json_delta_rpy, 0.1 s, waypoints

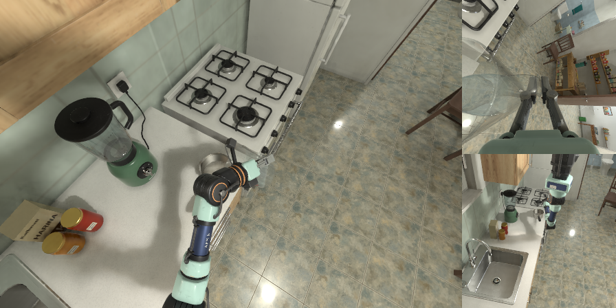R 535 128 1130, 89 -20 -41, 26 -51 82, 9. Base. Camera 248 41 1701, 35 30 -89, 65 -76 0

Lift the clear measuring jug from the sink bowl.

{"arm": {"position": {"x": -4.0, "y": 7.3, "z": 4.1}, "rotation": {"roll": -1.8, "pitch": -0.9, "yaw": 0.2}, "grip": 0.00}, "base": {"forward": 0.0, "left": -0.3, "turn_left": 0.0}}
